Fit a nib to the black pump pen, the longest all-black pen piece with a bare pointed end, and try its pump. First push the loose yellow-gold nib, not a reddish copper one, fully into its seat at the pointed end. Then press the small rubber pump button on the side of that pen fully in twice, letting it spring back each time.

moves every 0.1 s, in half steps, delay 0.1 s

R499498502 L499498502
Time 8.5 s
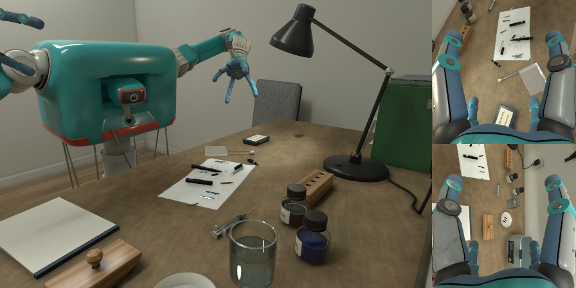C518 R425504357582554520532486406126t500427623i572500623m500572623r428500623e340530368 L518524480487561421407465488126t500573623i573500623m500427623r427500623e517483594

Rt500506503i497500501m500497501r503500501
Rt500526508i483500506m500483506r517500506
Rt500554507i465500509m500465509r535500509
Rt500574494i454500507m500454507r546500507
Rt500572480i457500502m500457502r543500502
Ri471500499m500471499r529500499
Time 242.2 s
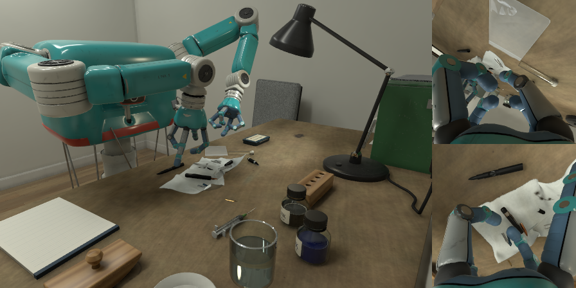C518 R481562423484599505597516484014t500486611i594500610m500514611r409500613e429513380 L508562474473574438530567568006t500500623i520500591m500481591r481500591e534468553

R521494473498466493500r497500497
R521494473501466493500r497500497
R520496472501464493500r498500498
R520496472499464494500
R520496472499466494500
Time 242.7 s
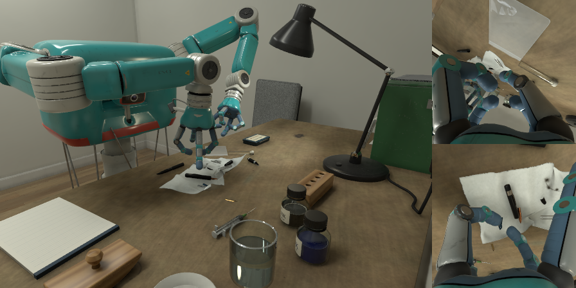C518 R488561415490600500598510520014t500486611i594500610m500514611r408500612e429511380 L508562474473574438530567568006t500500623i520500591m500481591r481500591e534468553

R520498472499466494500r498500498
R518500471501466496500r498500498
R518502471501464496500
R518502471501464496500
R518502471501464496500r496500497
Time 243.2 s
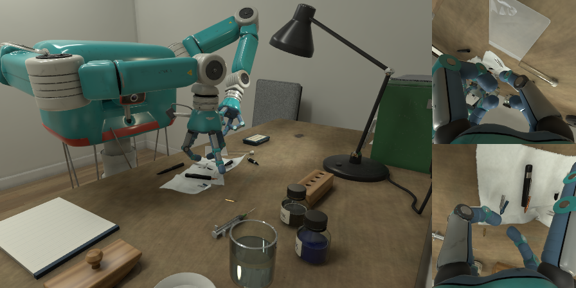C518 R494561407495600498586505551014t500486611i594500610m500514611r410500614e429511380 L508562473473574438530567568006t500500623i520500591m500481591r481500591e534468553

R521502471502464497500
R520504472502466497500
R518504471501466496500r497500497
R515502474501468496500r497500497
R516502477501472498500r497500497
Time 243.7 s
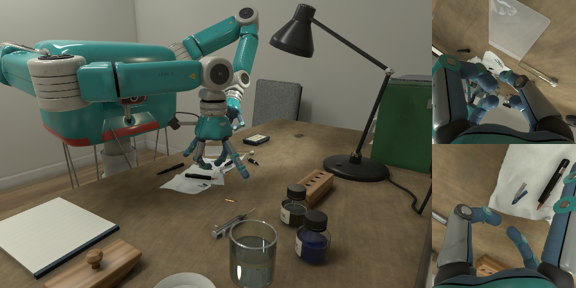C518 R499563398498600499565502576014t500486611i594500610m500514611r406500611e430511381 L508562474473574438530567568006t500500623i520500591m500481591r481500591e534468553

R512502482501478498500r498500498
R507500488501482498500
R503498492
Rr498500498
R499496502498500499500r498500498
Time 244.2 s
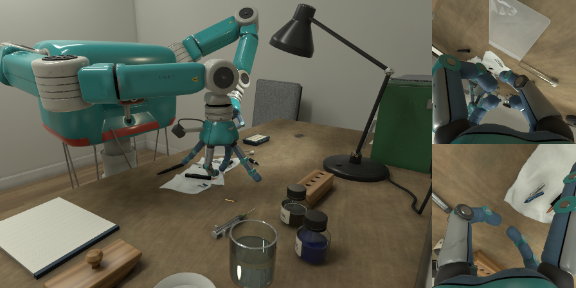C518 R502564394500600501549500587014t500486611i594500610m500514611r408500612e431511382 L508562473473574438530567568006t500500623i520500591m500481591r481500591e534468553

Rr498500498
hold
R501500498t500503500i502500498m500496500r494500495
R512508492500498500500t500501499i501500499m500497498r495500495
R522516485502496501500t500503500i502500498m500497500r495500495
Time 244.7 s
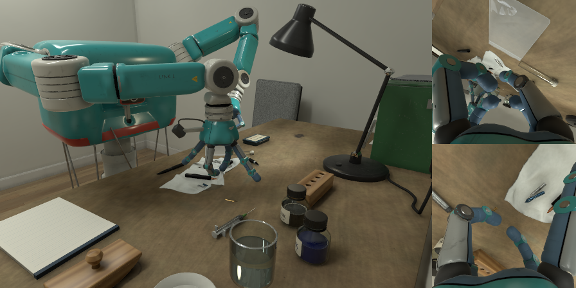C518 R503564394500600500549500587013t500487611i594500610m500514611r409500613e431511382 L508562473473574438530567568006t500500623i520500591m500481591r481500591e534468553

R524526483500496503500t500501499i502500498m500497498
R518532486499496502500t500501501m500499501r498500498
R511530493t500501500i502500498m500497499r499500500
R505524497t500499501m500501501r499500500
R503512500t500500501
